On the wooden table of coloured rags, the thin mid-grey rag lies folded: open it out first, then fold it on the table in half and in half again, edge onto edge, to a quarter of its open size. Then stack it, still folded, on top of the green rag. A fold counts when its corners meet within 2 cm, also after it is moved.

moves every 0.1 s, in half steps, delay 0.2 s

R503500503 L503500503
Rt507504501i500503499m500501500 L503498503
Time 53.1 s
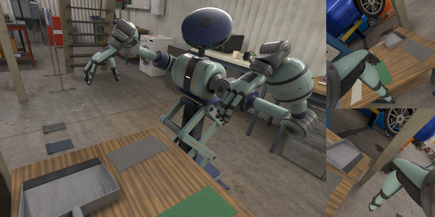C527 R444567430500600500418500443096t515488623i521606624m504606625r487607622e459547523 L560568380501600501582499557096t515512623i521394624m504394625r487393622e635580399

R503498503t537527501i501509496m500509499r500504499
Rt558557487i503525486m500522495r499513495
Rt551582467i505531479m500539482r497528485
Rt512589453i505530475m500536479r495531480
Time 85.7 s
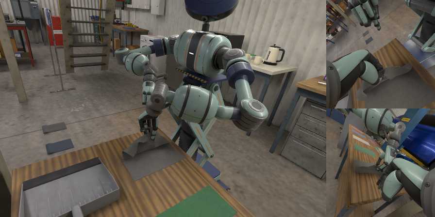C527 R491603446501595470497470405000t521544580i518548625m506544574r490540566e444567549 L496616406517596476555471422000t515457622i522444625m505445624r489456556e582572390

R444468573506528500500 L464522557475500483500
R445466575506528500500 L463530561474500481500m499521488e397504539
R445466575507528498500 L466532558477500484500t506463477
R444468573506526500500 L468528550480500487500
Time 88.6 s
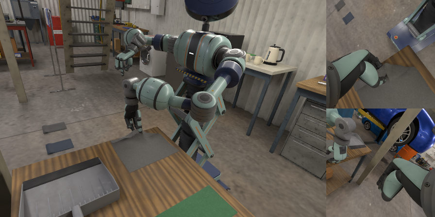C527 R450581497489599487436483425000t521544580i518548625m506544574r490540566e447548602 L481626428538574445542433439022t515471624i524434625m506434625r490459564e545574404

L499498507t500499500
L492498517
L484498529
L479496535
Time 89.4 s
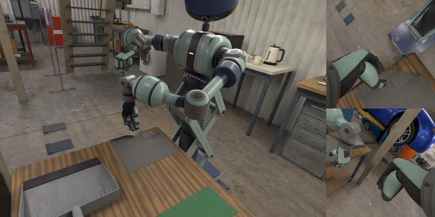C527 R450581497489599487436483425000t521544580i518548625m506544574r490540566e447548602 L476626435538574445542433439028t515475624i524432625m506431625r490460566e539574409

L487494526
L496496513
hold
hold
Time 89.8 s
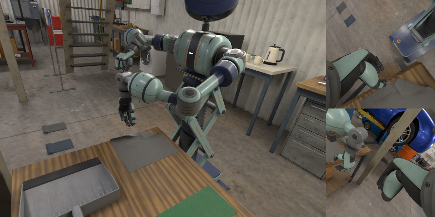C527 R450581497489599487436483425000t521544580i518548625m506544574r490540566e447548602 L471625442538574445542433439028t515475624i524432625m506431625r490460566e533574415

hold
L504472498506500503500t500503500i500497500m500497500
L507446495510500507500t500507500i500493500m500493500
L516438479516500512500t500510500i500490500m500490500
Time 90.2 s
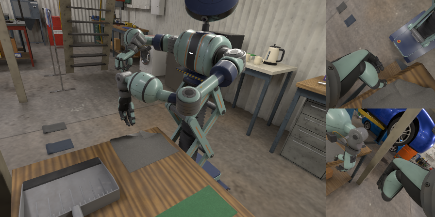C527 R450581497489599487436483425000t521544580i518548625m506544574r490540566e447548602 L471625442538574445542433439028t515475624i524432625m506431625r490460566e533574415

L527444462523500516500t500508500i500492500m500492500
L537468442528500517500t500505500
L545492427528502517500
L547502421526500519500e590512455
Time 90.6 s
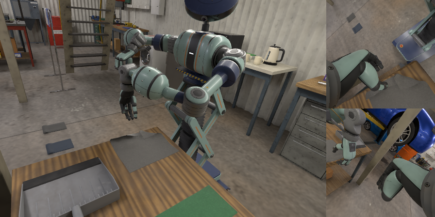C527 R450581497489599487436483425000t521544580i518548625m506544574r490540566e447548602 L473613438531584455548445431046t515483624i524422625m506422625r490460566e540572407

L546502423526500519500
L546504426526500519500
L546510426526500519500
L546520428528500517500
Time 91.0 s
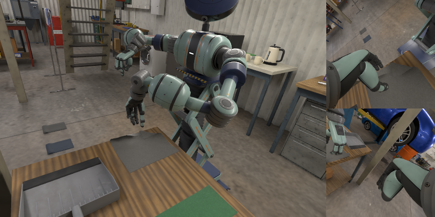C527 R450581497489599487436483425000t521544580i518548625m506544574r490540566e447548603 L482613422518595473553468422049t515485624i524421625m506421625r490460566e562574396

L546532434526500516500
L540540447520500513500
L529544462513500509500
L517542478
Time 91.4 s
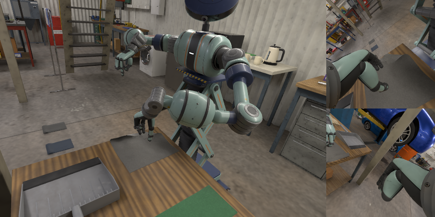C527 R450581497489599487436483425000t521544580i518548625m506544574r490540566e447548603 L491618407505600494556492418049t515485624i524421625m506421625r490460566e582577392

L510534492
L506520500
hold
hold
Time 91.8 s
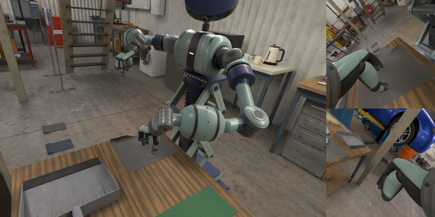C527 R450581497489599487436483425000t521544580i518548625m506544574r490540566e447548602 L495627401500600500556500417049t515485624i524421625m506421625r490460566e588581393

hold
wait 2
L501502501
L501506501
L501508501
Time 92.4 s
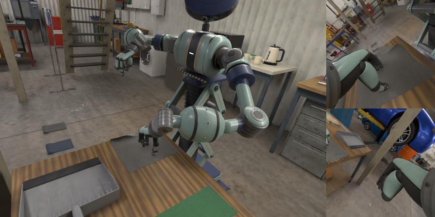C527 R450581497489599487436483425000t521544580i518548625m506544574r490540566e447548602 L495628401501600500556499417049t515485624i524421625m506421625r490460566e588581394

L501508501
L503508503
L503508503
L503498503
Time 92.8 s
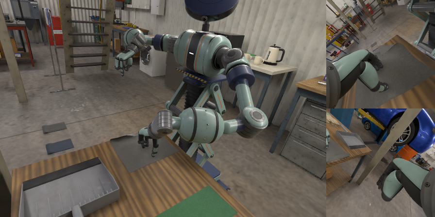C527 R450581497489599487436483425000t521544580i518548625m506544574r490540566e447548602 L495630401501600500556499417049t515485624i524421625m506421625r490460566e587582394

hold
hold
hold
R503498503
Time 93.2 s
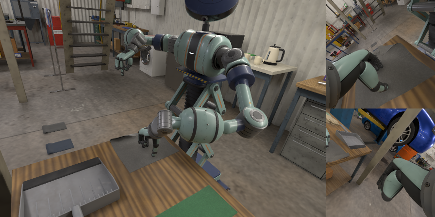C527 R450581497489599487436483425000t521544580i518548625m506544574r490540566e447548602 L495630401501600500556499417050t515486624i524421625m506421625r490460566e587582394

hold
L503500500
L503502500
L503506500499500501500
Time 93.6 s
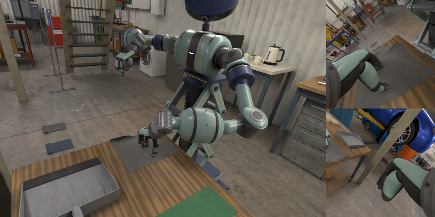C527 R450581497489599487436483425000t521544580i518548625m506544574r490540566e447548603 L495630401501600500556499417050t515486624i524421625m506421625r490460566e587582394

hold
L504506501
hold
Li500500501
Lm500500501
hold
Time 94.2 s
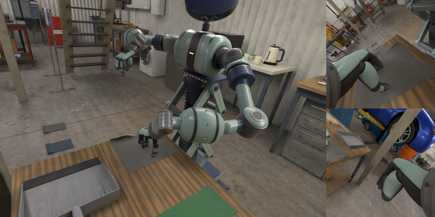C527 R450581497489599487436483425000t521544580i518548625m506544574r490540566e447548603 L495630401500600499556500417050t515486624i524421625m506421625r490460566e588582394

L503508500500500500500t499500500
L503508500501500501500
L504508501501500501500i500499500
hold
Lm500500499
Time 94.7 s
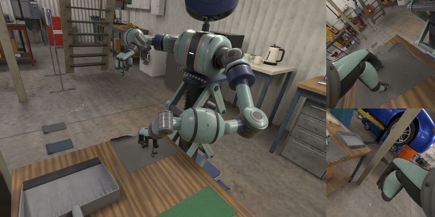C527 R450581497489598487436483425000t521544580i518548625m506544574r490540566e447548603 L495630401499600500556501417050t515486624i524421626m506421626r490460566e588582394

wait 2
L500506506
L492506515
L483506528i500499499
L479504538
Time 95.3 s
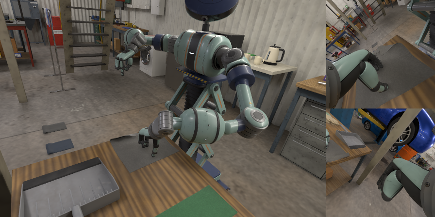C527 R450581497489598487436483425000t521544580i518548625m506544574r490540566e447548603 L495630401499600500556501417050t515486624i524421626m506421625r490460566e588582394

L477504544
L474504544
L475504542t501497501i500500501
L475504542
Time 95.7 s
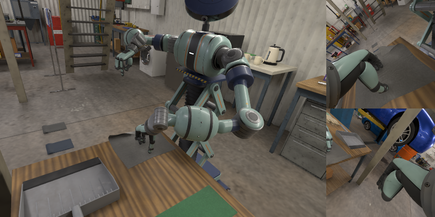C527 R450581497489599487436483425000t521544580i518548625m506544574r490540566e447548603 L490630408499600500556500417052t514488624i524420625m506421625r490460566e584584395

L479504538t502496501
L483504531t502497500i500501500
L490504520t502489499i500505500m500504500r500500499
L496504513t502481497i499509499m500508499r500500497
